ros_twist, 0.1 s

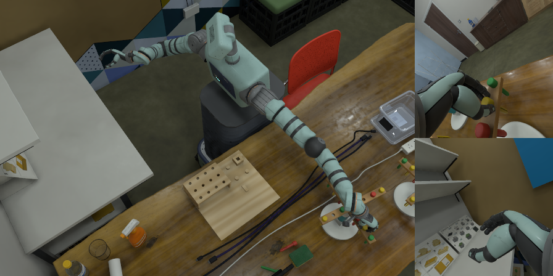R 525 -427 350, 97 -4 -23, 0 -99 15, 42, tips 13 12 104, 18 67 105, 3 67 105. L 70 909 199, 0 5 -100, 53 -85 -4, 16, tips 12 -25 104, 18 -52 105, 3 -55 105. Base. Camera 849 931 1809, -28 -41 -87, -80 60 -3

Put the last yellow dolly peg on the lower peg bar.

right_twist: {linear: {x: 0.000, y: 0.000, z: 0.000}, angular: {x: 0.00, y: 0.00, z: 0.00}}
right_gripper: {position: 0.042}
right_thumb: {thumb_x: 0.000, thumb_y: 0.000, thumb_z: 0.000}
right_index: {index_x: 0.000, index_y: 0.000, index_z: 0.000}
right_middle: {middle_x: 0.000, middle_y: 0.000, middle_z: 0.000}
left_twist: {linear: {x: 0.000, y: 0.000, z: 0.000}, angular: {x: 0.00, y: 0.00, z: 0.00}}
left_gripper: {position: 0.020}
left_thumb: {thumb_x: 0.000, thumb_y: 0.000, thumb_z: 0.000}
left_index: {index_x: 0.000, index_y: 0.000, index_z: 0.000}
left_middle: {middle_x: 0.000, middle_y: -0.017, middle_z: 0.000}
cmd_vel: {linear: {x: 0.000, y: 0.000}, angular: {z: 0.00}}
